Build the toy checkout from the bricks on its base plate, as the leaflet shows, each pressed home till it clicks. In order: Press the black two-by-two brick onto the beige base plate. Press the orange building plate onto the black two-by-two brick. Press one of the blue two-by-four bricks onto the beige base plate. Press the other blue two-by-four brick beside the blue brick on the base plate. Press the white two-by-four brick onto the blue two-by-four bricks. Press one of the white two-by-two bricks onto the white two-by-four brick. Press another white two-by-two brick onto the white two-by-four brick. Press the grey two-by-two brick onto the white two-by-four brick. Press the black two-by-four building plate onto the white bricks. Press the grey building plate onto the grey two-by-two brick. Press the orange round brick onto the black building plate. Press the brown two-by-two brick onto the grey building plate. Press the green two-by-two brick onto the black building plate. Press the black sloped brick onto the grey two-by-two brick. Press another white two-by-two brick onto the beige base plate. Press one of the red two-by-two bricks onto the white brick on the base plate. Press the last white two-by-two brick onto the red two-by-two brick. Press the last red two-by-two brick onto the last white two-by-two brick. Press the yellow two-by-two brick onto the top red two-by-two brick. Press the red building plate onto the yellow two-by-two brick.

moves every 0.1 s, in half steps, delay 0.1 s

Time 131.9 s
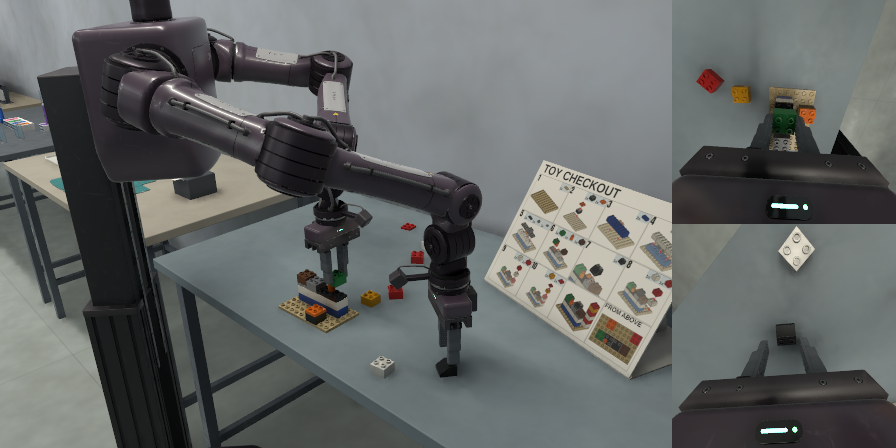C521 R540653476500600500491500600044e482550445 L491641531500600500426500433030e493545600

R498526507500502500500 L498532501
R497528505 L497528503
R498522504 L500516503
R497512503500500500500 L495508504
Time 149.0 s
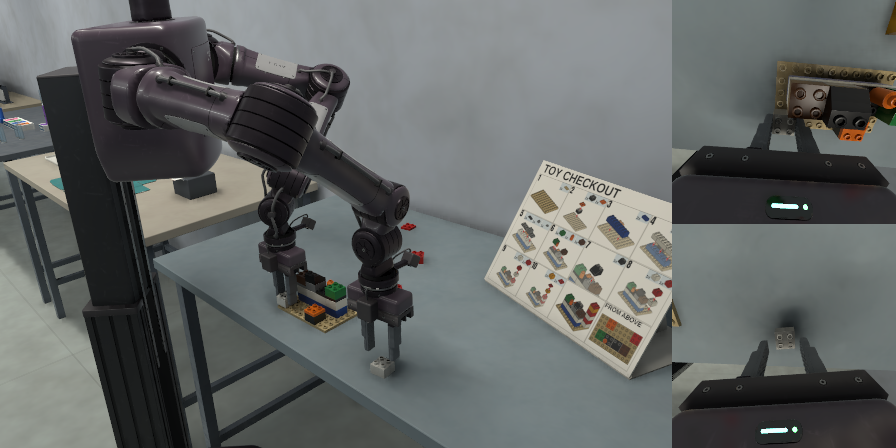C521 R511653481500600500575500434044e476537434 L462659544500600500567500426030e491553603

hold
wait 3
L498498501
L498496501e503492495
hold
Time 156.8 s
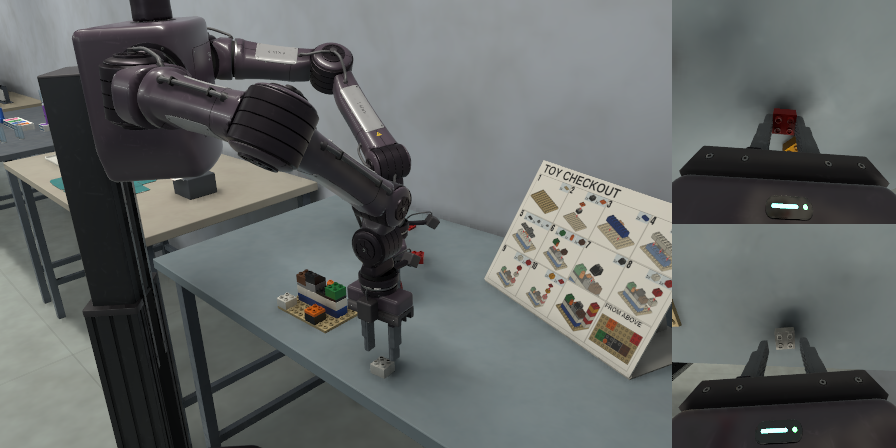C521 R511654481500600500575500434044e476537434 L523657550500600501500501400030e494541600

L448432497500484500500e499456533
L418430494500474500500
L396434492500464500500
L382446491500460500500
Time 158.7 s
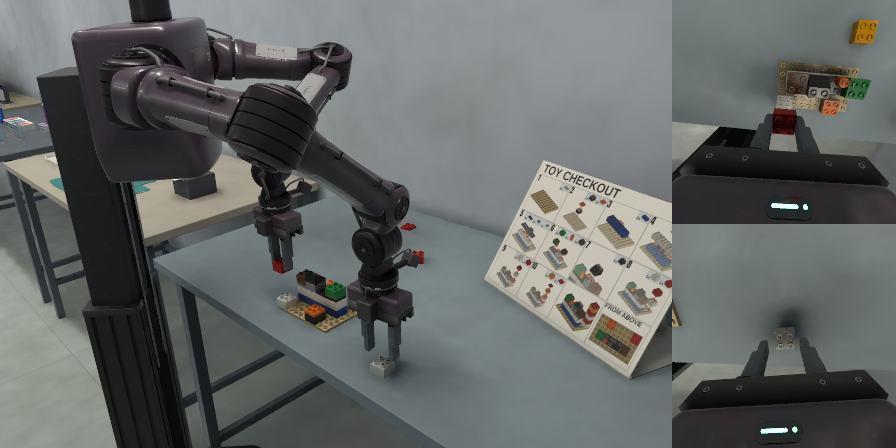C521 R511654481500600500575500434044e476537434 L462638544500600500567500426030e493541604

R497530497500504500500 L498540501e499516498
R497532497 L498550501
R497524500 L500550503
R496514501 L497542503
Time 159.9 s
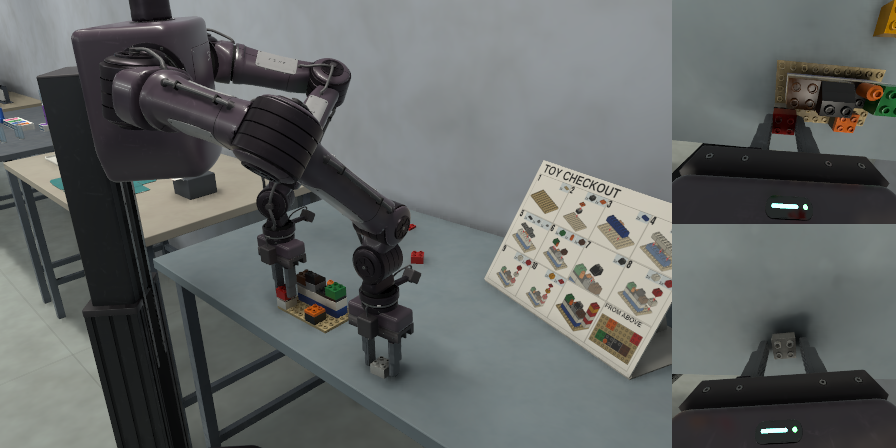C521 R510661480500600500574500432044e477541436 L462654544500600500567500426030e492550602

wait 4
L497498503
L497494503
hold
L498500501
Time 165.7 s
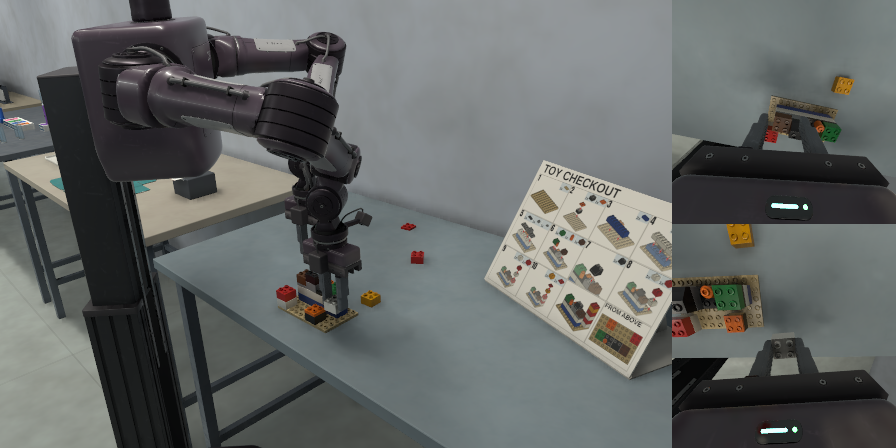C521 R487641512501600500571499430030e486538447 L485638558500600500579500439044e489536624

R426476595 L599518563500476500500
R428478594501504502500 L597518561500476500500e485494534
R431480591501504502500e530496612 L597520561500478500500e488496520
R439486579500504500500e523480612 L600518562500478497500e495502510
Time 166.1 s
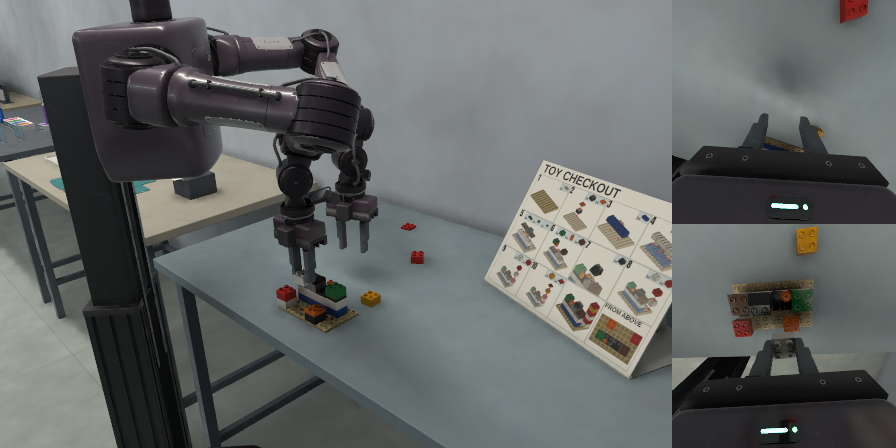C521 R471636533500600500569500428030e494540469 L507642572499600500589501454044e485535632

R448492565500504500500e514478599 L599518563500476497500e497506500
R461504544e503490568 L597520561502476499500
R478512524e499506535 L596520557500478500500
R491510508 L584520549500480500500
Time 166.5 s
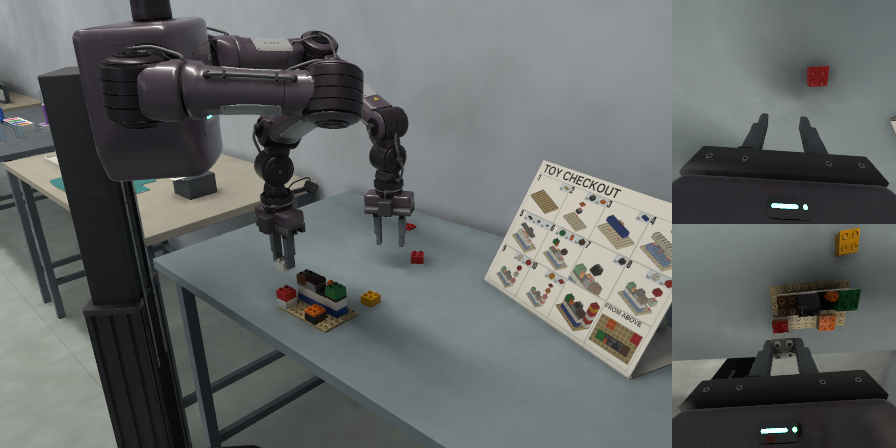C521 R463637544500600500568500426030e495537485 L527647584500600500595500468044e485536632

L568522539502482499500
L546524526502486499500
R496498498 L524522516500492497500
L508512506500496497500
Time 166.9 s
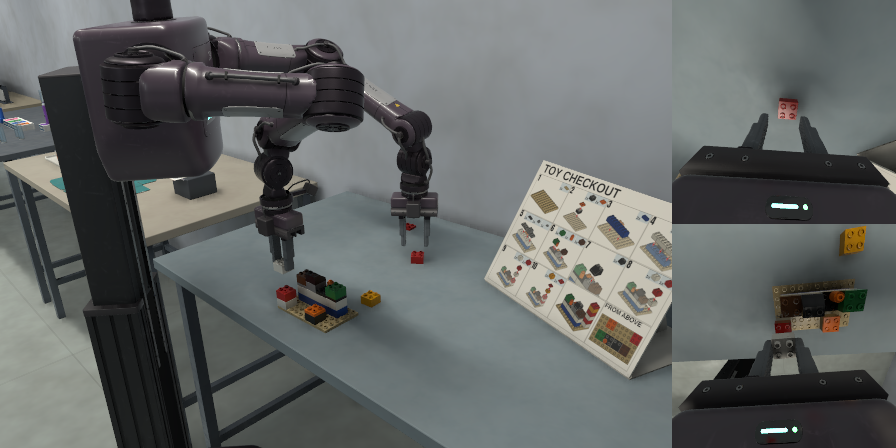C521 R463638544500600500568500426030e495538486 L541653592500600500598500480044e488541626

hold
hold
hold
hold
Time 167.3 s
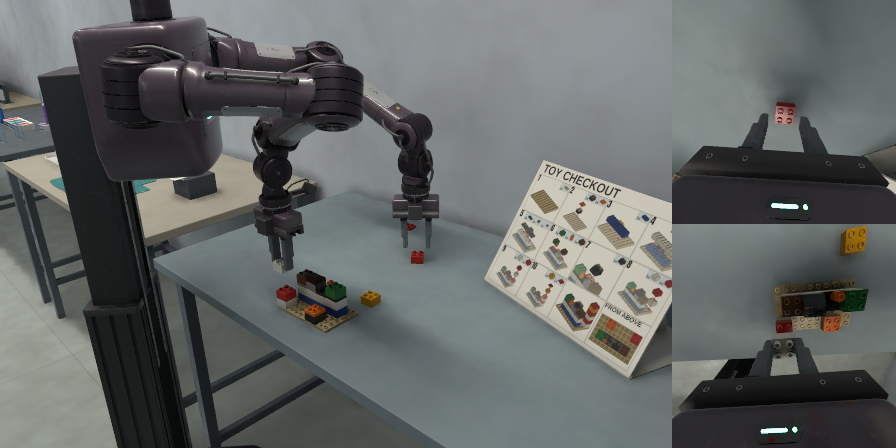C521 R462637545500600500568500426030e495539486 L541653593500600500598500481044e488542625

hold
R497500497 L497496497
R499500496 L498496494
hold
hold
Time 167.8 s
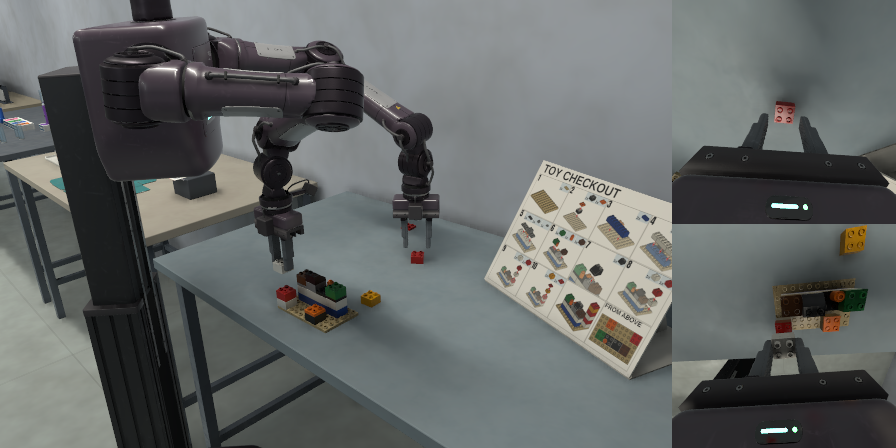C521 R463638544500600500568500426030e495539486 L541653593500600500598500481044e488542625

hold
hold
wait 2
R496520498 L497514500500502500500
R497542500 L499532498500504500500
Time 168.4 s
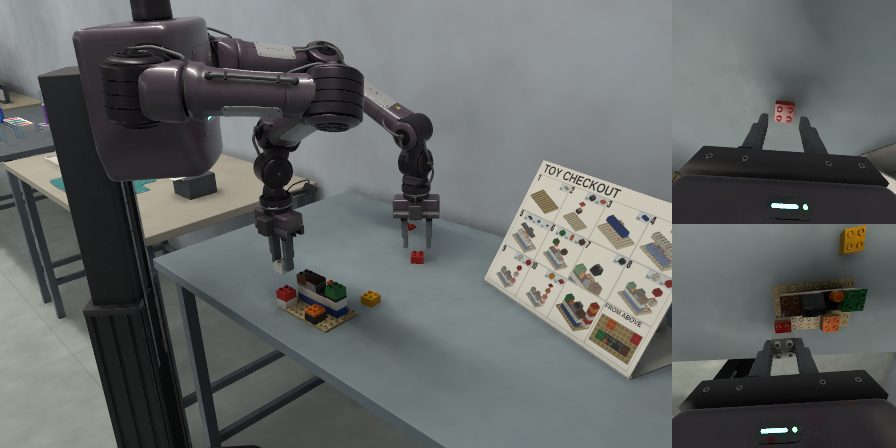C521 R463639544500600500568500426030e495540486 L541654592500600500598500481044e488543625

R497546500500502500500 L499536498
R499538498 L497526500
R497526500 L497516500
R497514497 L497506497
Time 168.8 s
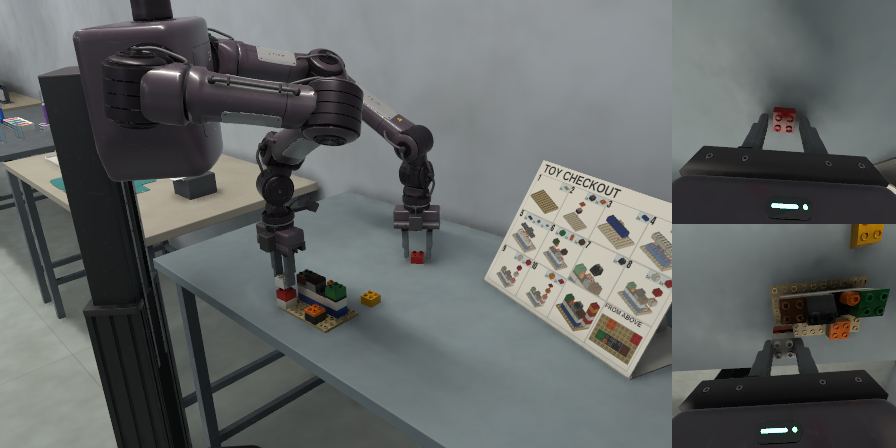C521 R463648544500600500567500426030e494545487 L542661593500600500598500479044e488547622

R496506498
R499504498 L497498500
R499504498
R499506498
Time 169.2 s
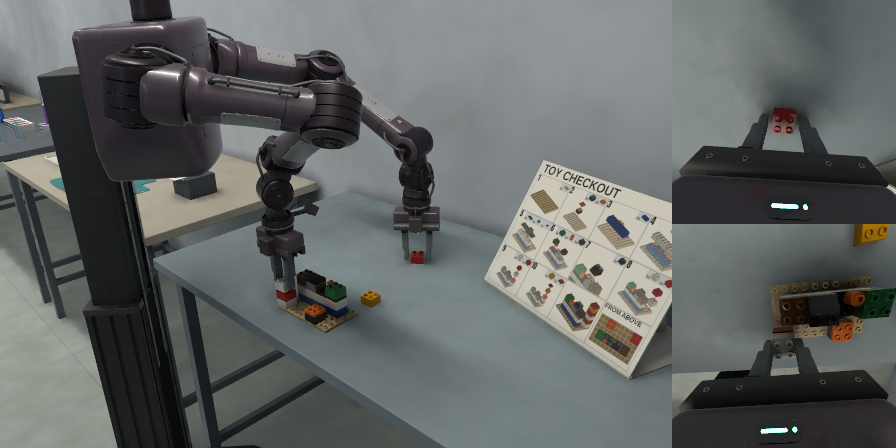C521 R462649544500600500567500426030e494545487 L541661592500600500598500479044e488547622

hold
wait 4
R499500498
R499496498
hold
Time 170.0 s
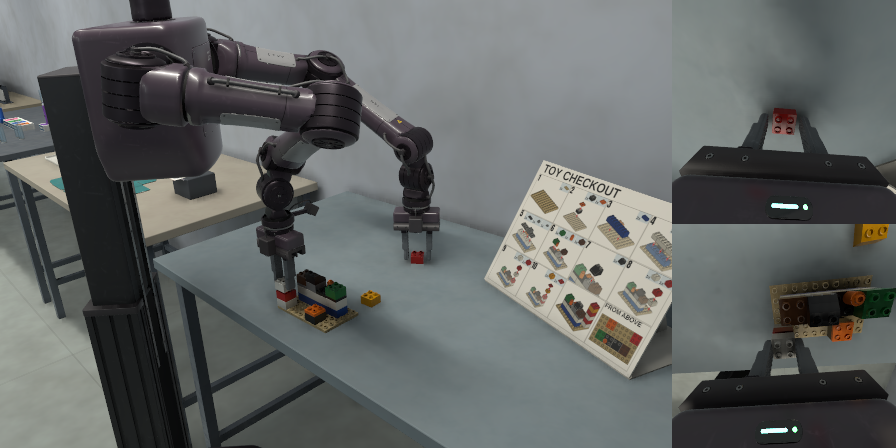C521 R462649544500600500567500426030e494545487 L541661593500600500598500479044e488547622

hold
R499500498
R499504498
hold
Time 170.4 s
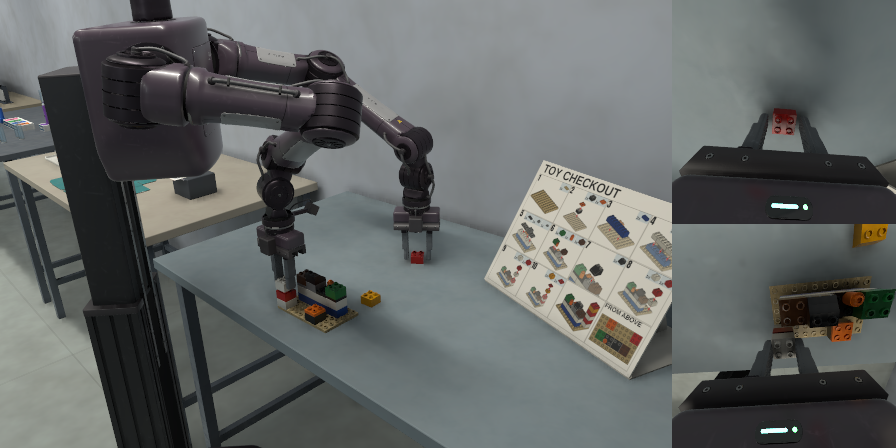C521 R463649544500600500567500426030e494545487 L541661593500600500598500479044e488547622

R497504497
hold
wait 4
R497516497
R497526497
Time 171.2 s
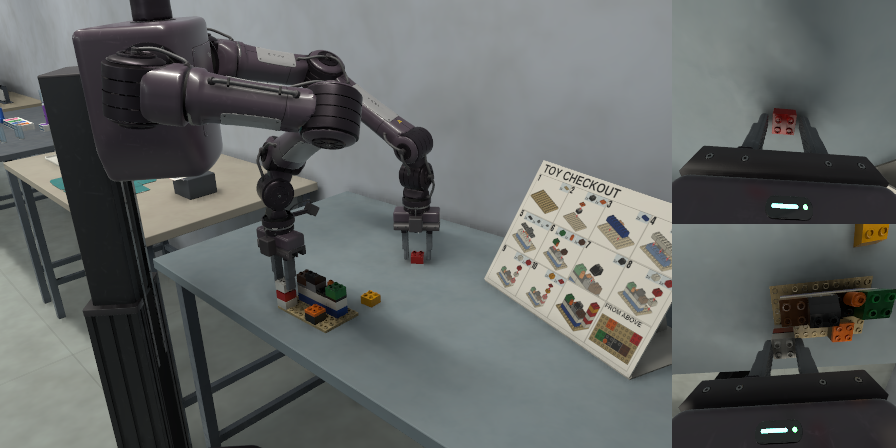C521 R463649544500600500567500426030e494546487 L541661593500600500598500479044e488547622

R497524497
R497522497
R497512497500500500500
R497504497
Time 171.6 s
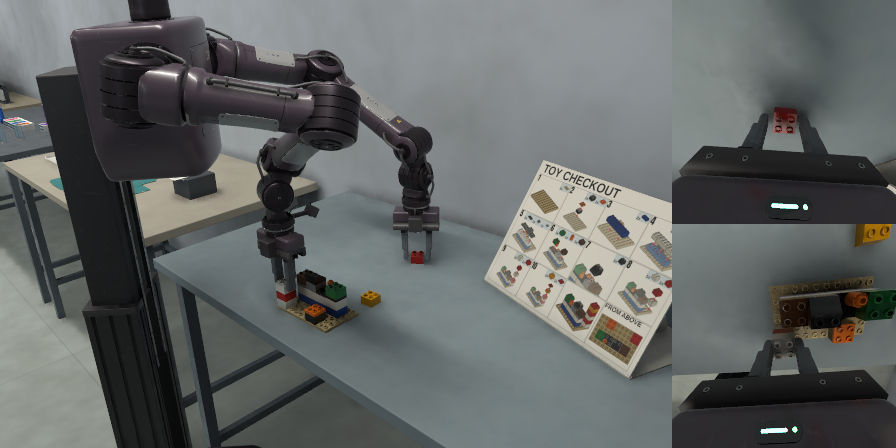C521 R463650544500600500567500426030e494546487 L541661592500600500598500479044e488547621

R497502497
hold
hold
hold
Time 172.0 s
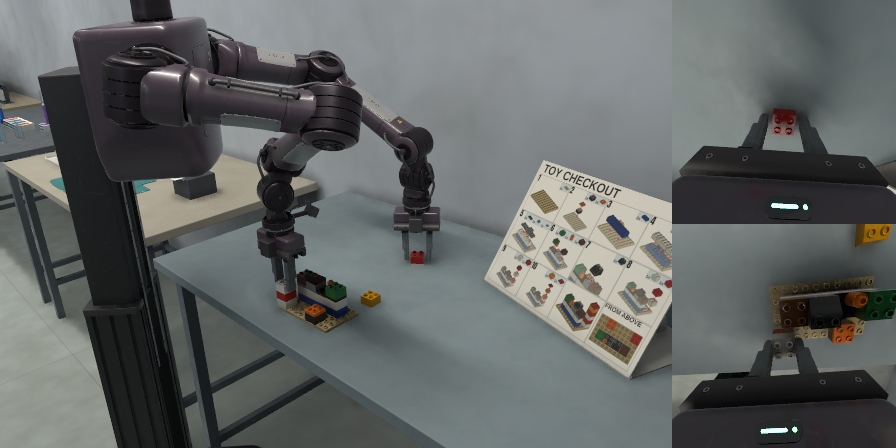C521 R463650544500600500567500426030e494546487 L541661593500600500598500479044e488547622

R497500497500500500514 L497498497500500500460
L499498498500500500460
L497498500500500500460
L496498498
hold
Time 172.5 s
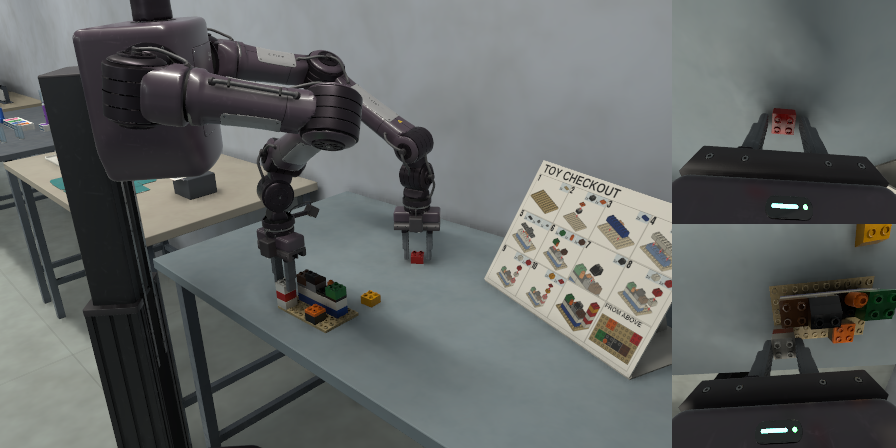C521 R463650544500600500567500426037e494546487 L542661593500600500598500479043e488547622

L497498497500500500469
R499496498 L499494498
R499472498 L497472500
R499446498 L493450498502502499500
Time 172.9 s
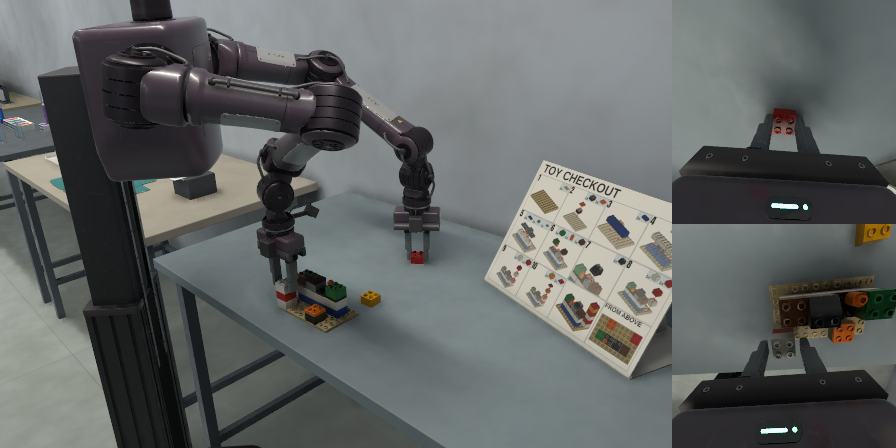C521 R463649544500600500567500426044e494545487 L541660592500600499598500479030e488546623

R502438496 L477444485502506499500
R508446488 L455450472501510502500e496464520
R531464466500502500500 L426458453501514502500e494468521
R557484443500504500500 L403466439500520500500e493476522
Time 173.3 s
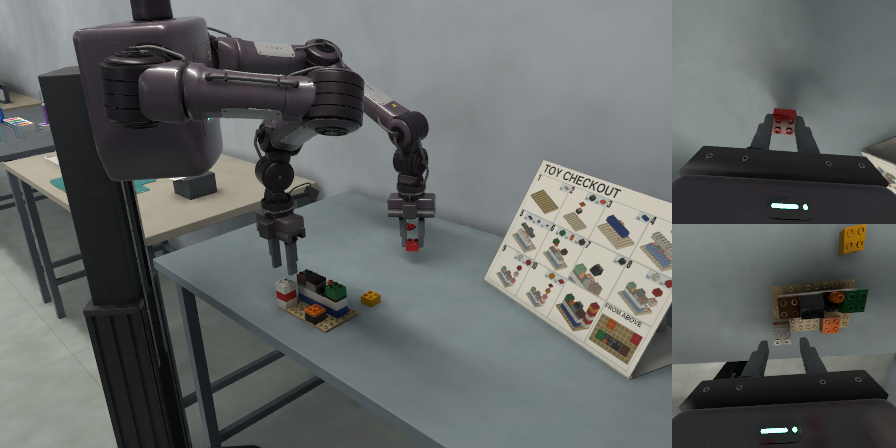C521 R464638543500600500567500426044e495539484 L537650590500600500597500475030e487539628

R578502422500506500500 L390472431500524500500
R589514410500508500500 L386474429500524503500
R594518409500508500500e476482407 L385476430500526503500
R592520411500506500500e473484423 L386476432500526500500
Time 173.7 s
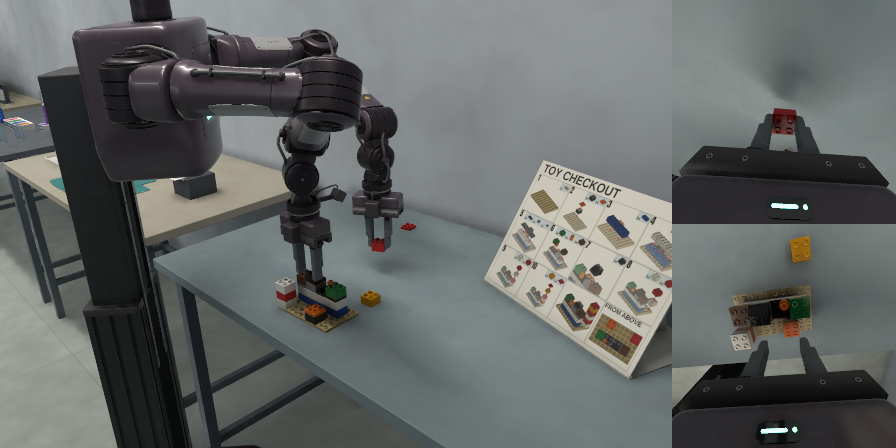C521 R480637528500600500564500423044e493534464 L514644576500600500591500459030e485535632

R584518420500506500500e477488436 L386478432500524500500
R571516432499506498500e482494455 L386478432501524502500
R554510449500504497500e487494472 L386478432498524501500
R535508467500504500500e494498487 L389480435498524501500
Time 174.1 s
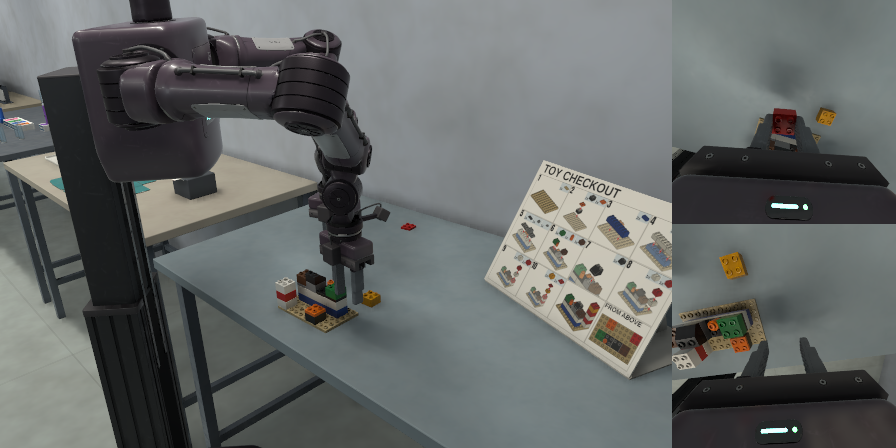C521 R499642510500600500560500420044e488531450 L489639560500600500582500443030e488535626

R517502483 L398486442500524500500
L413492451500522500500
L439504465500516500500
L463512479500508500500
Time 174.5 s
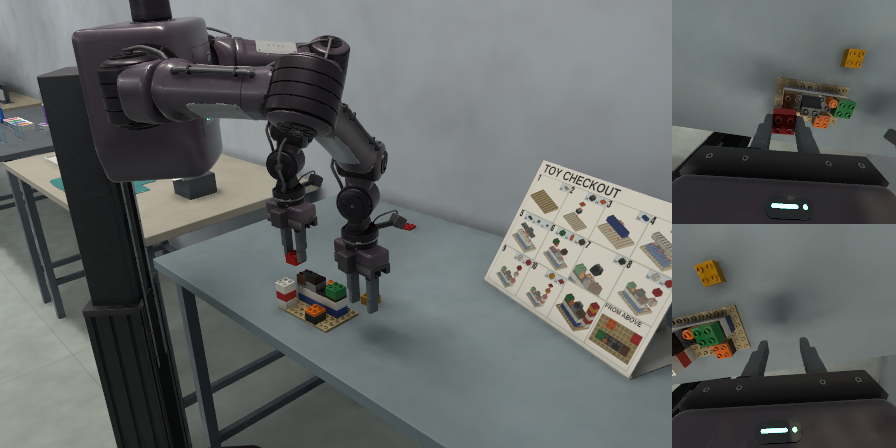C521 R504643505500600500559500419044e486530448 L466635546500600500569500428030e493539607

R498500504 L482510492500504503500
hold
hold
hold
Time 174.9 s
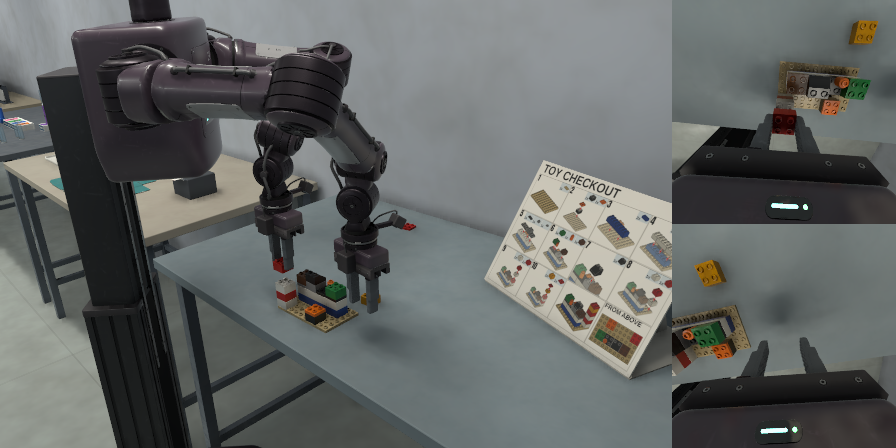C521 R504643505500600500559500419044e486530448 L463637544499600500567501426030e493541605

hold
hold
hold
hold
R498498504 L498500504
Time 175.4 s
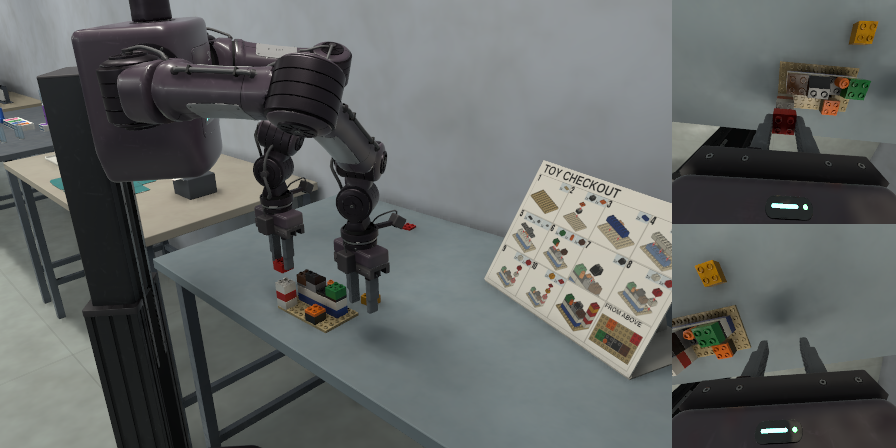C521 R504643505500600500559500419044e486530448 L463637544499600500567501426030e493541605

hold
L497500503
L497500503
hold
hold
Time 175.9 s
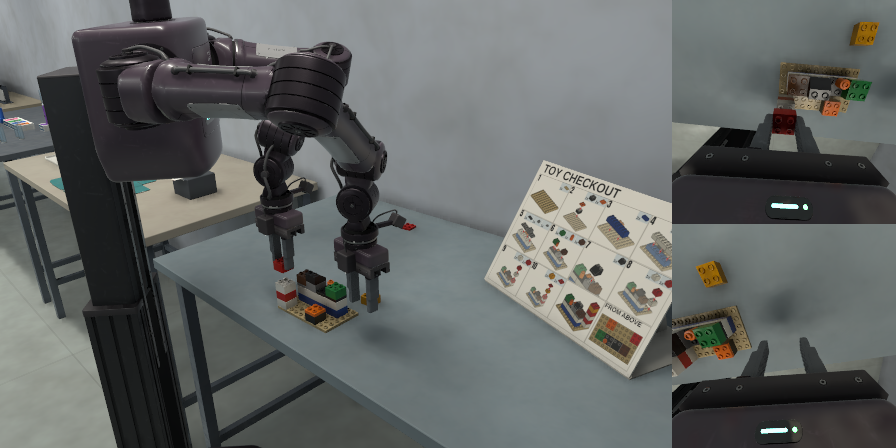C521 R504643506500600500559500419044e487530448 L463637545499600500567501426030e493541606

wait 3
L499518498500500497500e501504492
L499534496500498497500
L497530497
L497516500
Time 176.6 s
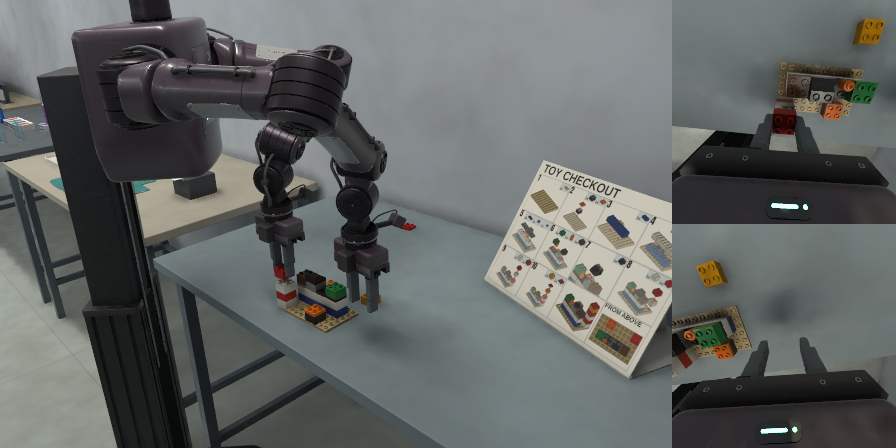C521 R504643506500600500559500419044e487530448 L463643544500600500568500426030e493544603

L497508500
R497498503 L497504500
L498504501
L498504501
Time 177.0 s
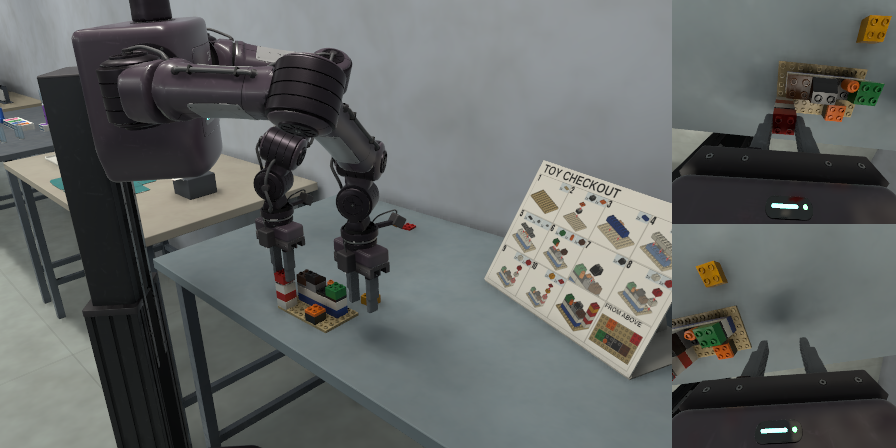C521 R504643506500600500559500419044e487530448 L463644544500600500568500426030e493544603

hold
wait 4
L498516501
L498526501
L498522501
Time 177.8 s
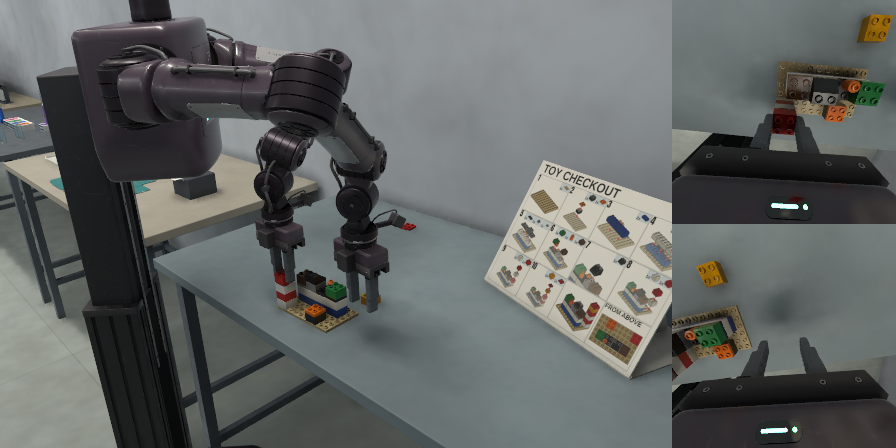C521 R504643506500600500559500419044e487530448 L463645544500600500568500426031e493545603

L498520501
L498512501
L498502501
L498500501
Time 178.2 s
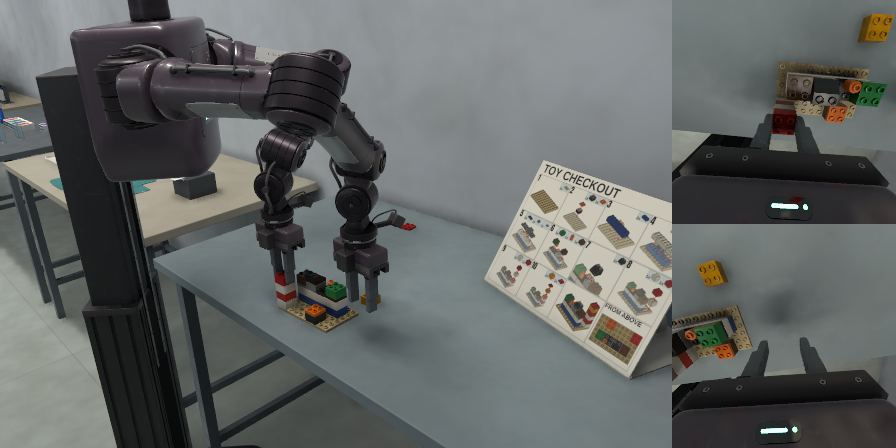C521 R504643506500600500559500419044e487531448 L463645544500600500568500426030e493545603

hold
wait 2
L497500503500500500514
hold
hold
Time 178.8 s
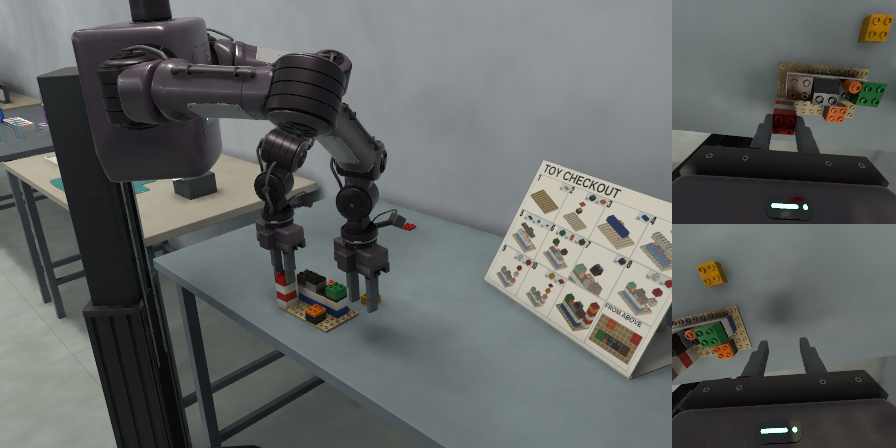C521 R504643506500600500559500419044e487530448 L463645544500600500568500426030e493545603

hold
hold
hold
R498500504 L498496501
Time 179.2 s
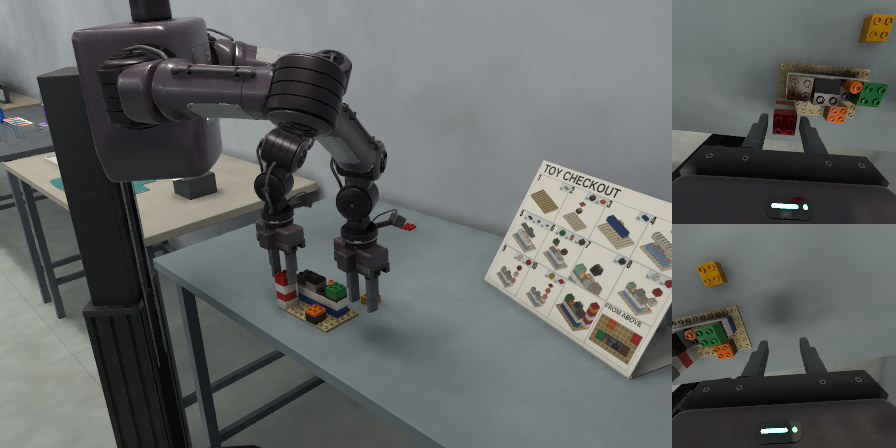C521 R504643506500600500559500419044e487530448 L463645544500600500568500426044e493545604

R501502523500498497500 L498474501
R503506547500496497500 L500454503500502500500
R507510576500492500500 L510454518500508500500
R510514594498488501500 L524466537500514500500
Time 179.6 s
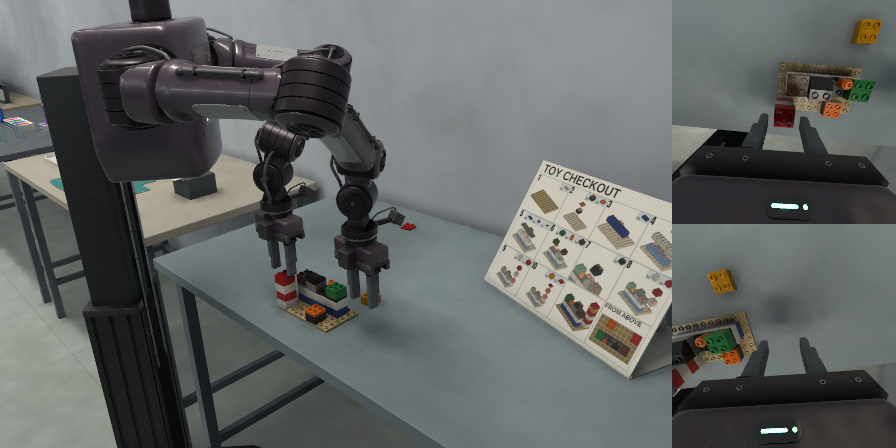C521 R505644515500600500561500421044e490533456 L464638545500600500566500425044e493540606

R510516604500488500500 L545482564500524500500
R510518604500488500500 L561496587500534500500e478458603
R509520590500488500500 L570506598500538500500e466460608
R506520571502488499500 L573512601500540500500e455468602
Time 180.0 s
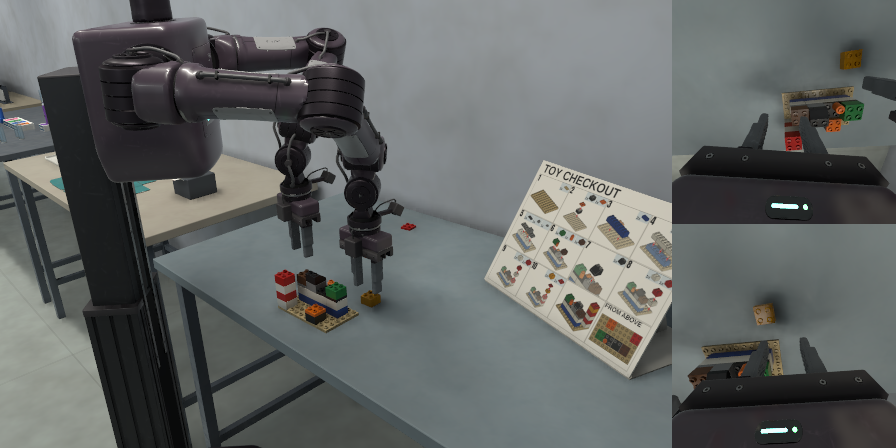C521 R508649537500600500569500427044e495538477 L477636563500600500547500412044e488532626

R502520546500492497500 L575514599500540500500e452470588
R500520524502496499500 L576514598500542500500e450482577
R499512508502498499500e498506520 L576512598499542498500e446502572
L575512597500540500500e447522567
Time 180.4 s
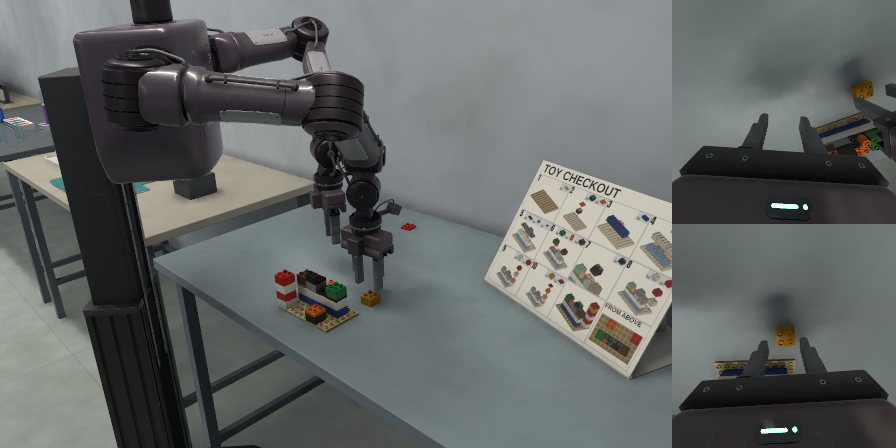C521 R508653544500600500571500430044e495542484 L492639583500600500521500402044e480528640

L573514601502540499500e458514546
Re500502500 L573516601502542499500e468514530
R500498497500500500500e500500503 L577512600502542499500e480510517
Re500502503 L575514599500542500500e494504502
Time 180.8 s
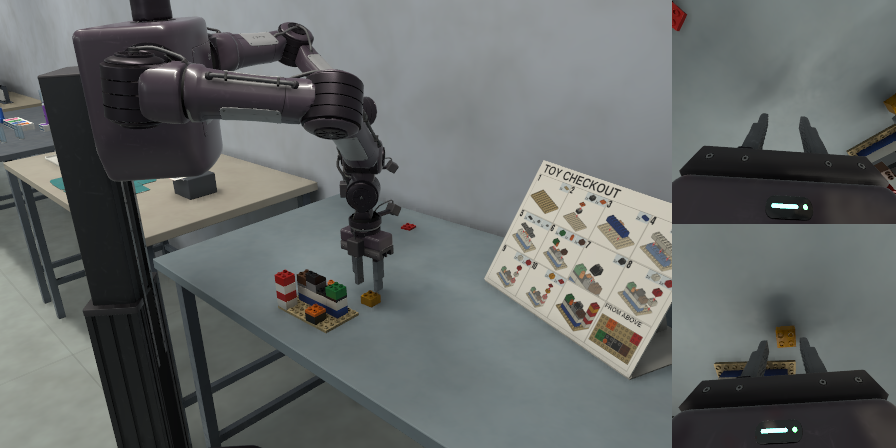C521 R508653545501600500572500430044e495541485 L509643605500600500491500400044e470531652

L576512598500542500500e509500492
R497498497 L576512598500540497500
L576512598500540497500e523516480
L573514598502540499500e531522468
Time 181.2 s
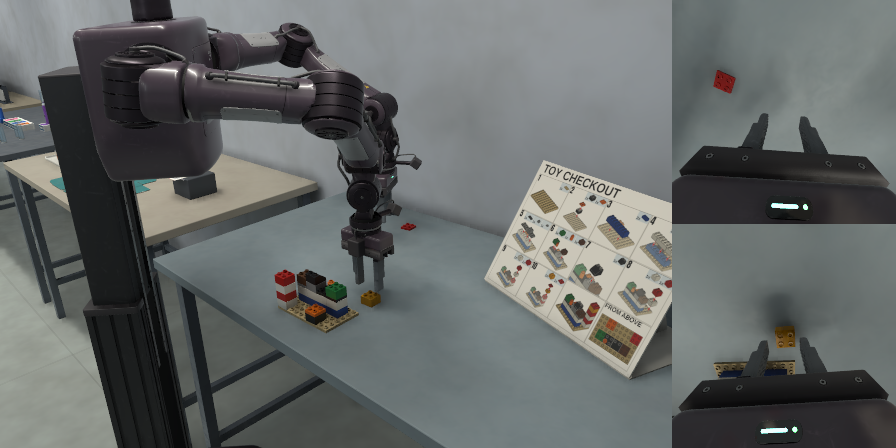C521 R509653545500600500572500430044e495541485 L526646628500600500461500408044e470532652

L566516586502538499500e536534462
L554518572502536499500e536538456
L534520549502526499500e529536460
L521518527502514499500
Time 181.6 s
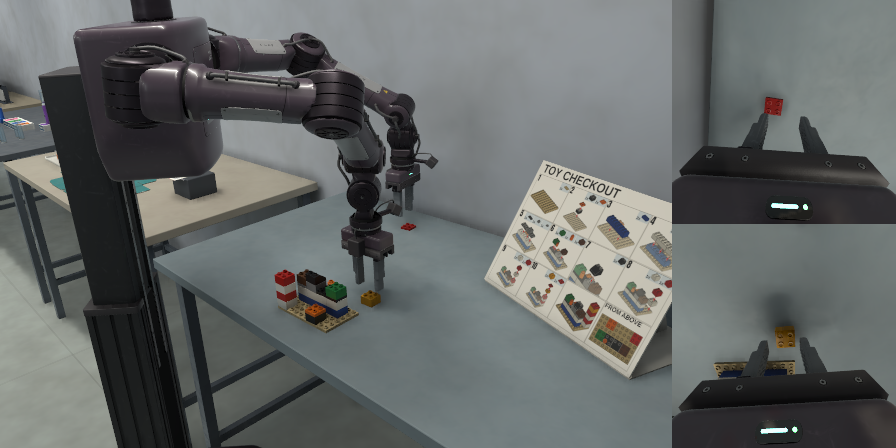C521 R509653545500600500572500430044e495541485 L540650646500600500437500422044e476538645

L506512510502506499500
hold
hold
hold
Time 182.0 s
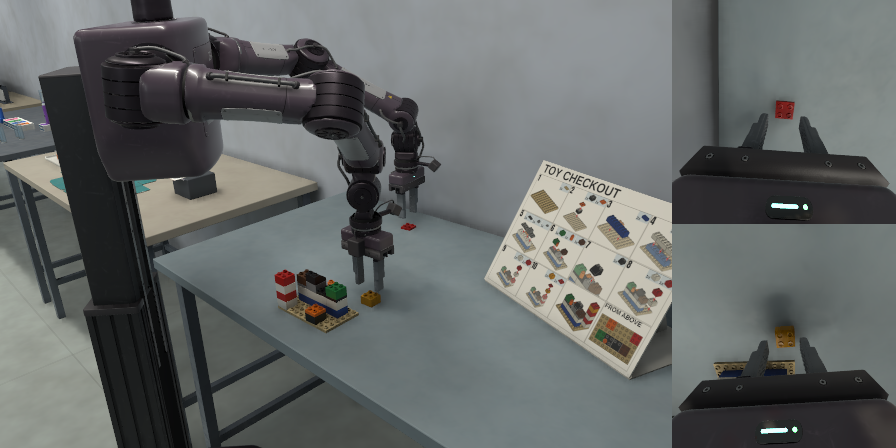C521 R509653545501600500572500430044e495541485 L542653648500600500434500425044e478541642

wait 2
R499500496 L497496497
R498500494 L496496495
hold
R497498497
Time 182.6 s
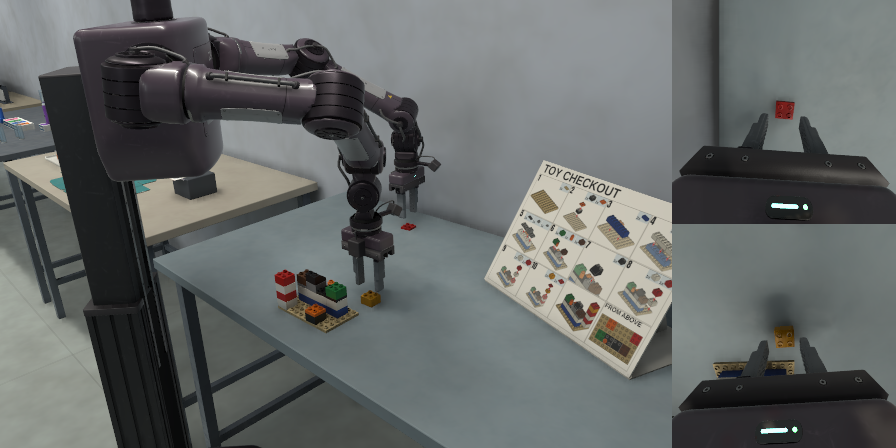C521 R509653544500600500572500430044e495541484 L542653648500600500434500425044e478541642

hold
hold
R499516498
R497532497500502500500
R497534497
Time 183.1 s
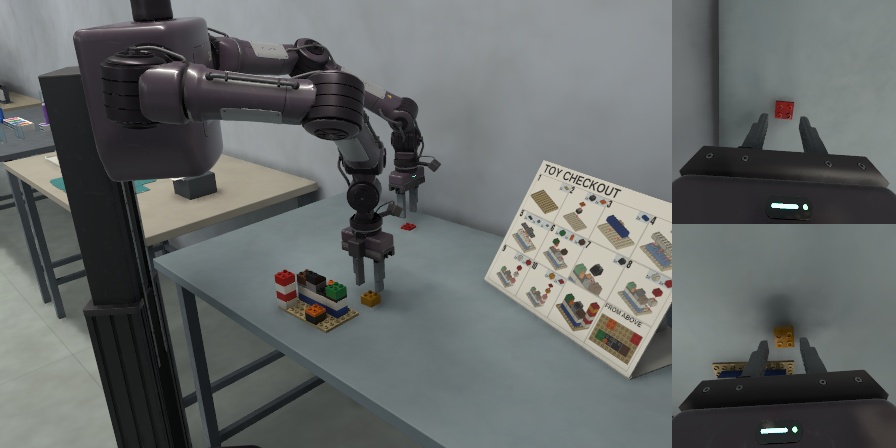C521 R509654544500600500572499430044e495542485 L542653648500600500434500425044e478541642

R499528498
R497518497
R497508497
hold
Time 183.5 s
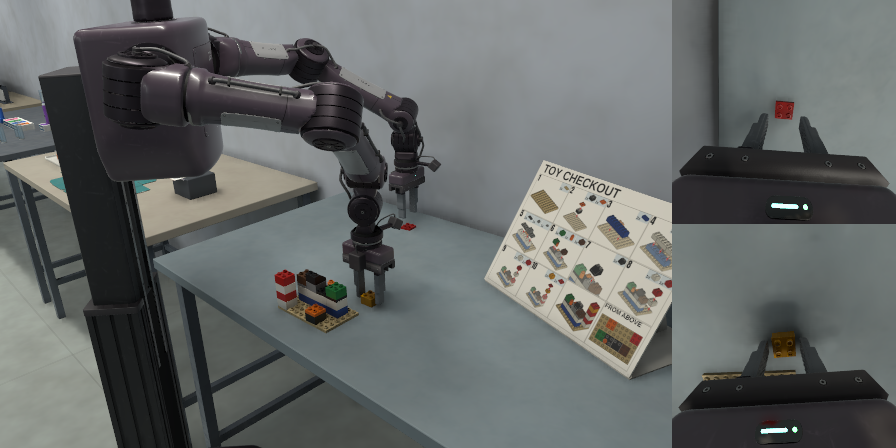C521 R509661544500600500571500430044e494546486 L542653648500600500434500425044e478541642

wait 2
R499498498500500500460
R499498498500500500460
R499498498500500500460
hold
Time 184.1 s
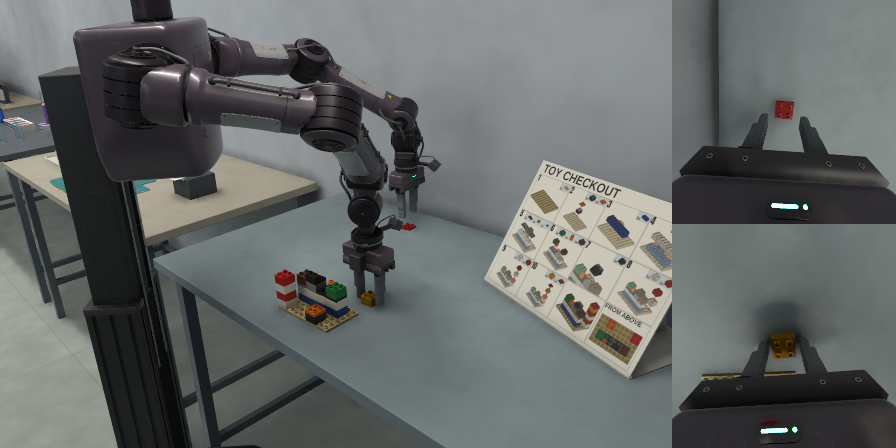C521 R509661544500600500571500430044e494546486 L542653648500600500434500425044e478541642

hold
R497498497500500500469
hold
hold
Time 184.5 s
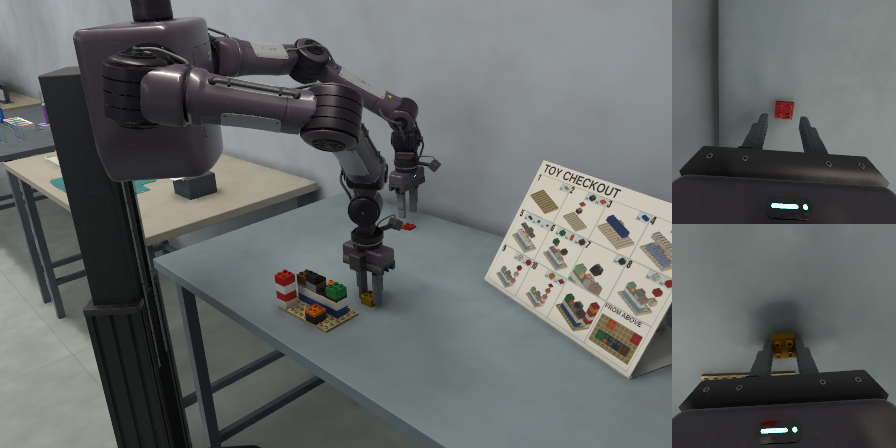C521 R509661544500600499571500430030e494546486 L542653648500600500434500425044e478541642

R497486500
R497462500
R489440496
R473424497
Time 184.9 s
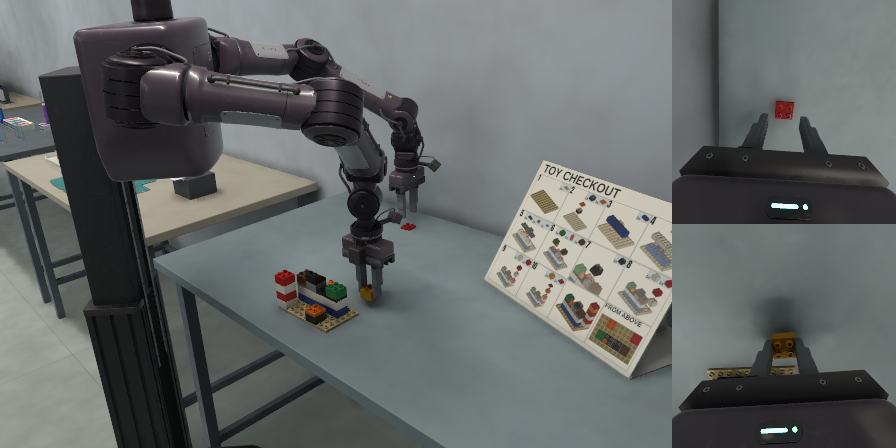C521 R509656544500600500571499430030e494544485 L542653648500600500434500425044e478541642

R455420497501502502500
R438424498
R422438498500502500500
R409454499
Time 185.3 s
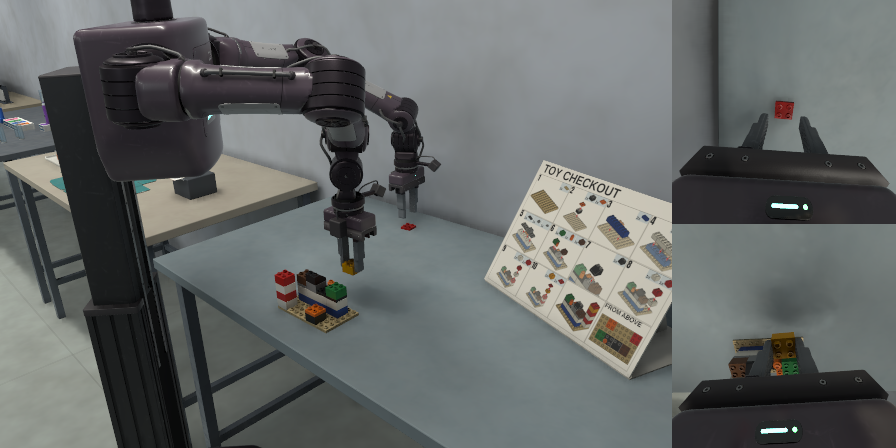C521 R498639544500600501570500429030e495535479 L542653648500600500434500425044e478541642

R398470498500504500500e501490504
R392484497
R397498496498502501500
R408506497498502501500
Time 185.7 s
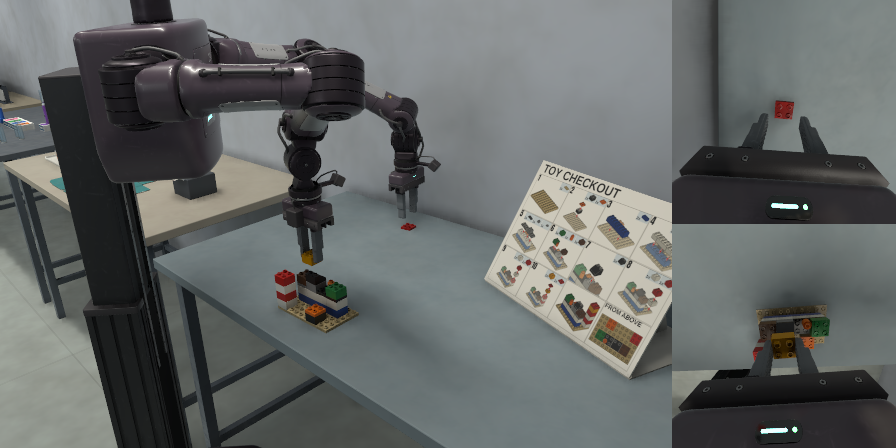C521 R476634544501600500569500428030e495533479 L542653648500600500434500425044e478541642

R429512497
R456520498501502502500
R477518498
R490508498
